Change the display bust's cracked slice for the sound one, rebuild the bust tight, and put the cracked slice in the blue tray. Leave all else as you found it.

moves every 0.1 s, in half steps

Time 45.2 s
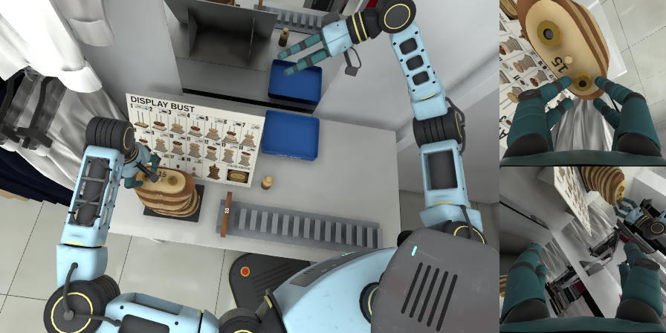C569 R541631368423564496458444429111t519434631i519566631m481566631r481434631e631640329 L448682311500600500428500431032t519525631i519476631m481476631r481524631e445638235

L525500509500660500500e504500514
L528500504500662500500e503498511
L527498497500662500500e502496505
L528498490500662500500i500499500
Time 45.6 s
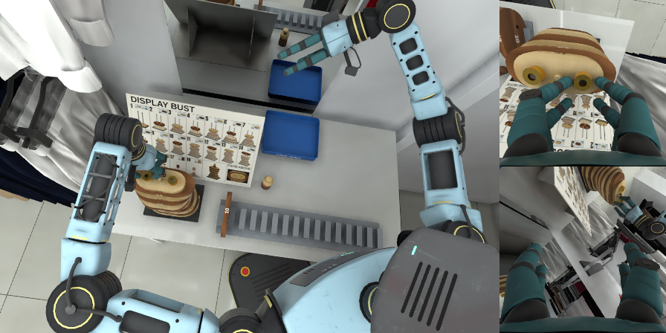C569 R541631368423564496458444429111t519434631i519566631m481566631r481434631e631641329 L452682313500600500401500514029t519525631i519479631m481476631r481524631e446638237

L524498486500652500500
L518498487500610500500i500497500
L509500491500562500500i500499500
L505500496500526500500
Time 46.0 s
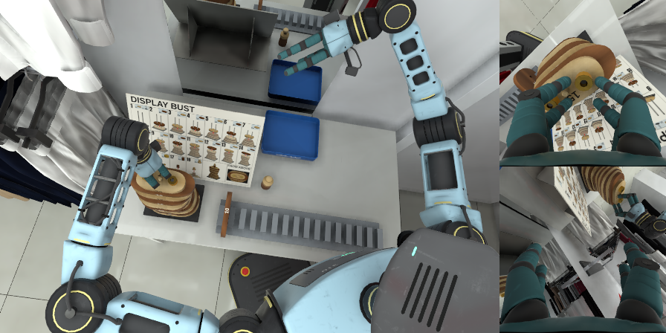C569 R542631368423564496458444428111t519434631i519566631m481566631r481434631e631641329 L455682311500600500432500573033t519525631i519476631m481476631r481524631e446639236

hold
hold
hold
hold
Lt500494500i500505500m500504500r500496500
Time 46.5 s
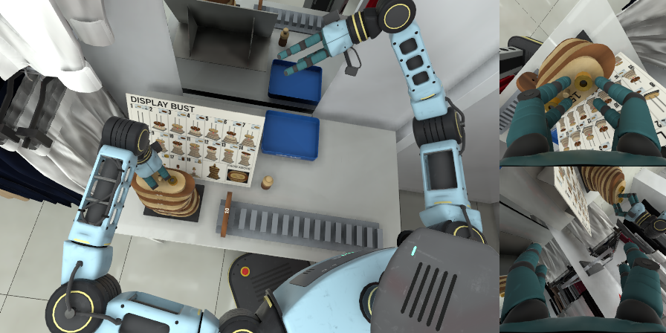C569 R541631368423564496458444429111t519434631i519566631m481566631r481434631e631641329 L455682311500600500435500576033t519525631i519476631m481476631r481524631e446639235

hold
Lt500494500m500504500r500496500
Li500505500m500504500r500496500
Lt500500499i500505500m500504500r500496500
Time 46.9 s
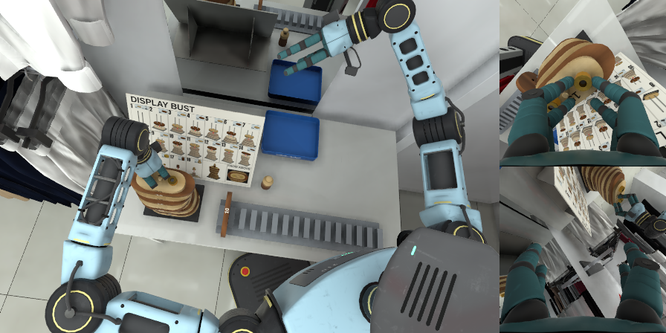C569 R541631368423564496458444429111t519434631i519566631m481566631r481434631e631641329 L455682311500600500434500575022t519519632i519481631m481481631r481519631e446639235

Li500499500m500504500r500496500
L499498502500474500500t500495498i500505498m500504499r500496499
L492498507500430500500t500487496i500516494m500513495r500486495
L486498508500388500500t500481493i500526488m500522489r500478489e503498511
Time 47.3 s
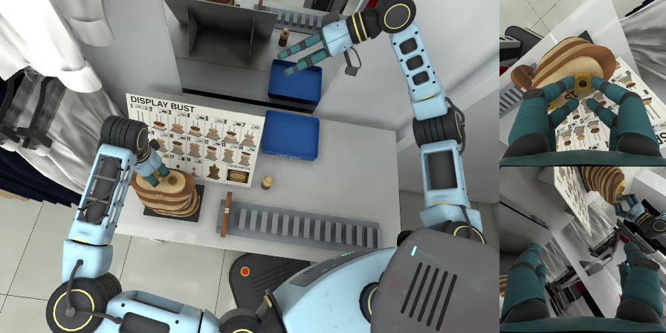C569 R541631368423564496458444429111t519434631i519566631m481566631r481434631e631641329 L454682312500600500421501561020t519518631i519482631m481490628r481510628e446639236

L483498506500364500500t500480492i500529486m500522488r500478488e502496508
L480496503502354501500t500480492i500529486m500515492r500485492e502494505
L478496499502350501500e501496503
L478498495500350500500e500498500
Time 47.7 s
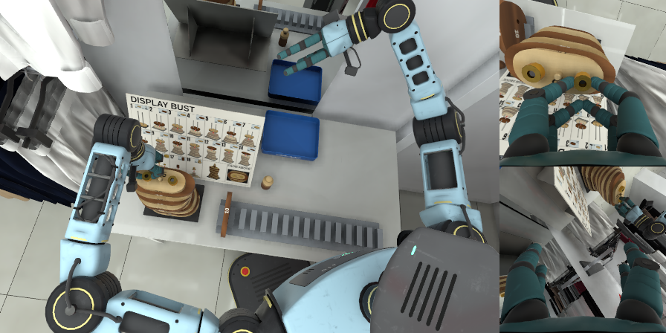C569 R541631368423564496458444429111t519434631i519566631m481566631r481434631e632640329 L450682313500600500401500485018t519517630i519483631m481495626r481505626e446638236

L479498488500348500500e498500495
L481498485500350500500e498502492
L486498481500350500500e497500485
L489498478500350500500
